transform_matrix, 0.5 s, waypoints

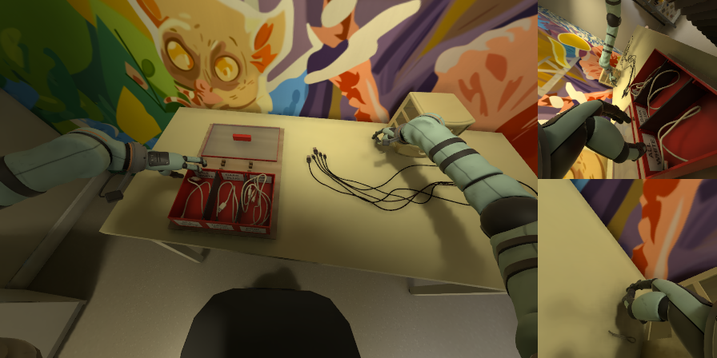R 687 -411 8, 0 -5 -100, 100 -3 1, 0, tips 27 65 79, 25 92 102, 5 34 54. L 468 234 128, 33 -5 -94, -24 96 -13, 47, tips 17 -20 105, 18 -73 106, 3 -86 105. Base. Head 2 44. Camera 187 2 533, 55 2 -84, 3 -100 -1
right matrix: 0.034 0.999 0.004 0.687 0.998 -0.034 -0.053 -0.411 -0.053 0.006 -0.999 0.008; gripper: 0.000; thumb: 0.027 0.065 0.079; index: 0.025 0.092 0.102; middle: 0.005 0.034 0.054
left matrix: -0.913 -0.237 0.332 0.468 -0.267 0.963 -0.046 0.234 -0.309 -0.131 -0.942 0.128; gripper: 0.047; thumb: 0.017 -0.020 0.105; index: 0.018 -0.073 0.106; middle: 0.003 -0.086 0.105
base: 0.000 0.000 0.000
head: 0.028 0.768

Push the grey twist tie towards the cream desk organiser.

right matrix: 0.025 1.000 0.003 0.688 0.998 -0.025 -0.053 -0.411 -0.053 0.005 -0.999 0.007; thumb: 0.028 0.066 0.079; index: 0.023 0.092 0.102; middle: 0.004 0.034 0.054
left matrix: -0.913 -0.237 0.332 0.468 -0.267 0.963 -0.046 0.235 -0.309 -0.131 -0.942 0.128; gripper: 0.046; thumb: 0.017 -0.020 0.104; index: 0.018 -0.072 0.106
head: 0.026 0.766
